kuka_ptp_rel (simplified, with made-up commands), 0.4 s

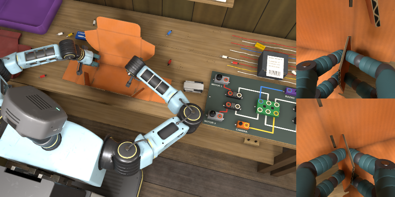R joints 71 43 -79 107 -121 73 166, 534 -113 59, 40 15 -90, 15 96 23, 0, tips 19 -5 129, 19 7 131, -19 6 129, -19 -8 131. L joints 73 44 -80 105 -115 69 153, 533 106 60, 35 -22 -91, 3 97 -23, 0, tips 18 6 129, 19 -7 131, -19 -8 132, -19 3 128. Torso joints 613. Base. Camera -65 -378 1181, 38 14 -91, 26 -96 -4

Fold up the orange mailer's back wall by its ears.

R: PTP_REL {A1 -0.02, A2 -0.02, A3 0.06, A4 0.11, A5 -0.04, A6 0.12, A7 0.10}
R: GRIP(0.6)
R: SET_index({index_x -1.0, index_y -1.1, index_z -1.5})
L: PTP_REL {A1 -0.10, A2 0.16, A3 0.08, A4 -0.02, A5 0.13, A6 -0.11, A7 -0.67}
L: SET_middle({middle_x 0.0, middle_y 1.1, middle_z -1.9})
L: SET_ring({ring_x 0.0, ring_y 1.5, ring_z 1.4})
